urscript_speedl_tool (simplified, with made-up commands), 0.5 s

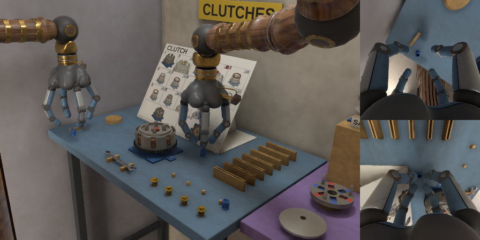R 74 426 947, 0 100 -1, -100 0 2, 28, tips 0 -24 179, 24 0 179, 0 24 178, -24 0 179. L -344 422 1086, 0 100 -1, 80 0 59, 83, tips 0 52 179, 52 0 179, 0 -51 179, -52 0 179. Base. Camera 1307, 0 36 93, 100 -1 0

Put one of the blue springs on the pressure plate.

right: speedl(in_tool([0.000, 0.000, 0.000, 0.00, 0.00, 0.00]), a=5)
right: rq_move(219)
right: set_thumb([0.000, 0.000, 0.000])
right: set_index([0.000, 0.000, 0.000])
right: set_middle([0.000, 0.000, 0.000])
right: set_ring([0.000, 0.000, 0.000])
left: speedl(in_tool([0.013, -0.008, 0.005, 0.01, -0.01, -0.20]), a=5)
left: rq_move(147)
left: set_thumb([0.000, 0.000, 0.000])
left: set_index([0.000, 0.000, 0.000])
left: set_middle([0.000, 0.000, 0.000])
left: set_ring([0.000, 0.000, 0.000])
set_base([0.000, 0.000, 0.000])
